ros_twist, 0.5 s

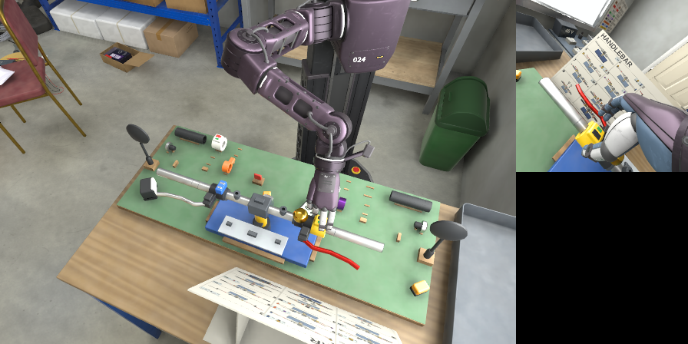R 578 -238 1046, 1 0 -100, 94 -34 0, 52, tips 16 9 105, 20 74 106, 6 73 106, -8 35 49, -19 34 45. Base. Camera 937 -409 1725, -59 4 -80, 13 99 -5

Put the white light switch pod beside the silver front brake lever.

twist: {linear: {x: -0.213, y: -0.125, z: 0.033}, angular: {x: 0.00, y: 0.00, z: -0.10}}
gripper: {position: 0.060}
thumb: {thumb_x: -0.002, thumb_y: -0.001, thumb_z: 0.000}
index: {index_x: 0.000, index_y: 0.000, index_z: 0.000}
middle: {middle_x: 0.000, middle_y: 0.000, middle_z: 0.000}
ring: {ring_x: 0.000, ring_y: 0.000, ring_z: 0.005}
little: {little_x: 0.000, little_y: -0.002, little_z: 0.004}
cmd_vel: {linear: {x: 0.000, y: 0.000}, angular: {z: 0.000}}
